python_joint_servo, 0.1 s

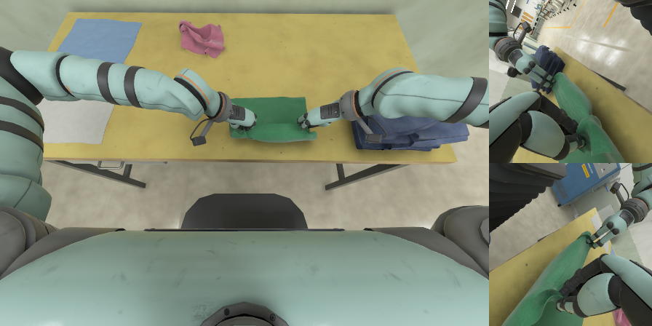R joints 63 87 -71 133 101 -38 -31, 383 -185 902, 27 3 -96, -2 100 2, 0, tips 12 34 105, 18 45 105, 4 47 107. L joints 80 51 -81 128 68 -52 24, 379 -1 902, 27 -4 -96, 0 100 -4, 0, tips 14 -33 104, 18 -42 106, 3 -41 105. Torso joints 229. Base. Head 0 63. Camera 126 -1 1324, 32 0 -95, 0 -100 0
right.servo_j([1.100, 1.514, -1.236, 2.313, 1.766, -0.659, -0.549])
right.gripper.move(0.000)
right.move_thumb(0.012, 0.034, 0.105)
right.move_index(0.018, 0.045, 0.105)
right.move_middle(0.004, 0.047, 0.107)
left.servo_j([1.402, 0.894, -1.406, 2.235, 1.193, -0.899, 0.417])
left.gripper.move(0.000)
left.move_thumb(0.014, -0.033, 0.104)
left.move_index(0.018, -0.042, 0.106)
left.move_middle(0.003, -0.041, 0.105)
torso.move(0.229)
base.move(0.000, 0.000, 0.000)
head.move(-0.001, 1.100)

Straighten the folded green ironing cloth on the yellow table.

right.servo_j([1.182, 1.468, -1.266, 2.205, 1.956, -0.728, -0.645])
right.move_thumb(0.018, 0.069, 0.085)
right.move_index(0.016, 0.025, 0.094)
right.move_middle(0.004, 0.031, 0.099)
left.servo_j([1.449, 0.906, -1.413, 2.162, 1.323, -0.843, 0.312])
left.move_thumb(0.017, -0.064, 0.086)
left.move_index(0.015, -0.019, 0.092)
left.move_middle(0.004, -0.030, 0.098)
head.move(-0.002, 1.099)
